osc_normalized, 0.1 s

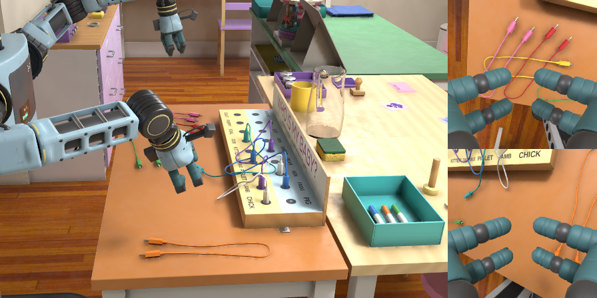R 501 -256 165, 35 51 -79, 17 -86 -48, 19, tips 19 -17 109, 19 17 109, -19 17 109, -19 -18 109. L 482 429 225, 16 4 -99, 20 -98 0, 19, tips 19 18 109, 19 -18 109, -19 -18 109, -19 18 109. Base. Camera 461 -1283 696, 9 90 -42, 100 -9 2

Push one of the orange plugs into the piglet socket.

[-0.064, -0.021, -0.016, -0.108, 0.112, -0.064, 0.67, 0.000, 0.000, 0.000, 0.000, 0.000, 0.000, 0.000, 0.000, 0.000, 0.000, 0.000, 0.000, 0.000, 0.000, 0.000, 0.000, 0.000, 0.000, 0.65, 0.000, 0.000, 0.000, 0.000, 0.000, 0.000, 0.000, 0.000, 0.000, 0.000, 0.000, 0.000, 0.000, 0.000, 0.000]
